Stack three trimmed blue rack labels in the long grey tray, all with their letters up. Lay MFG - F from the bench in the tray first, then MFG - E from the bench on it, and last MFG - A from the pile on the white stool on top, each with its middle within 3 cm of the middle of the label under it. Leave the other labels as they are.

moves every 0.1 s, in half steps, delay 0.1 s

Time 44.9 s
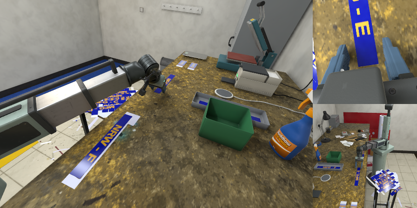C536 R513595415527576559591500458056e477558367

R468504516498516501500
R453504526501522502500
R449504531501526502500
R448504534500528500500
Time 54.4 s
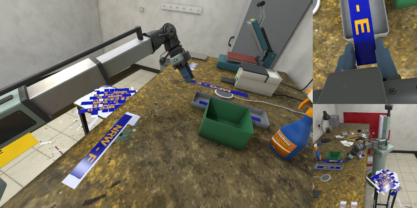C536 R547571399559577475460500408034e495535398

R527514490
R546526482499500503500
R557534474501500504500
R566538469502502503500
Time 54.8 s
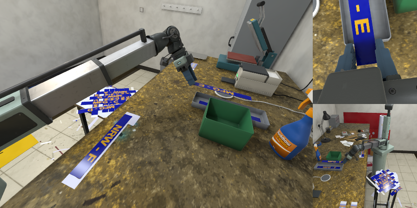C536 R554575396558577474460500408034e504539395

R565540472
R551542479501500502500
R530542487501500502500
R514542493
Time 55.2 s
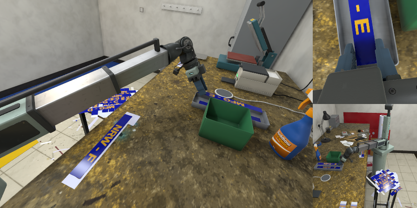C536 R566584391557579475460500409034e515546391

R505542497
R502540499
R500530500500500500512
R500518500
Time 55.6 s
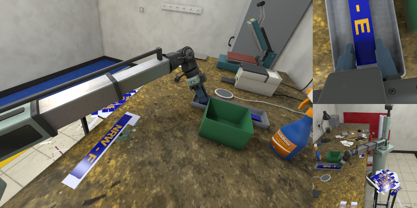C536 R568592390557579475459500409034e515553391

R500506500
hold
hold
hold
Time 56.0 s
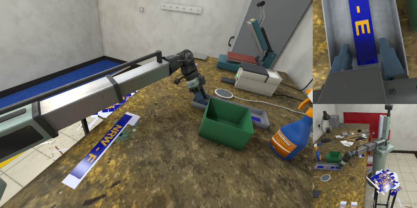C536 R568594390556579475459500409046e515554391

R500482500
R498462501500500500506
R491438504500498500500
R477426513
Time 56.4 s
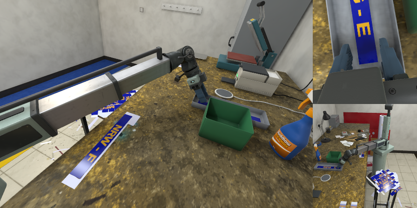C536 R567587391556579475460500408046e515547391

R440440530500492500500
R406470547499488498500
R386490556499486498500
R381498559499484498500
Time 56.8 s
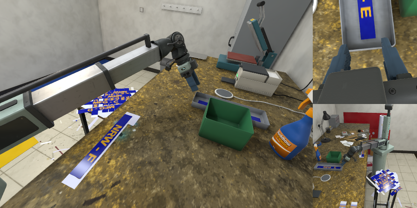C536 R549578400559578479467500406052e497541396

R381498559499484498500
R378500561500484500500
R379500560500484500500
R379500560500484500500
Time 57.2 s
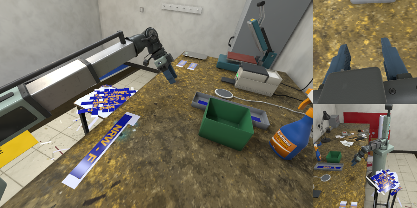C536 R527578411561578485477500403052e478541401

R378500561499484498500
R379502560499484498500
R379506560500484500500
R383510558500486500500
